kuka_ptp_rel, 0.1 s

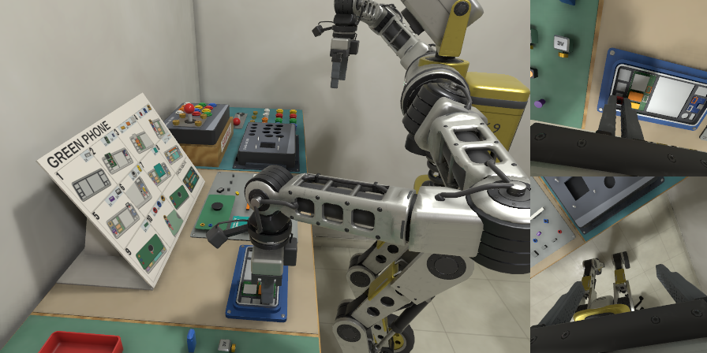R joints 125 50 -90 125 -57 98 -103, 299 -165 272, 0 0 -100, 0 -100 0, 110. L joints 108 108 -117 115 81 -83 27, 267 487 33, 0 0 -100, 31 -95 0, 9. Torso joints 412. Base. Camera 118 894 496, 32 -82 -47, -93 -37 2

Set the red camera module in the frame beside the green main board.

L: PTP_REL {A1 -0.12, A2 -0.03, A3 -0.15, A4 0.07, A5 -0.08, A6 0.24, A7 0.12}
L: GRIP(0.0)
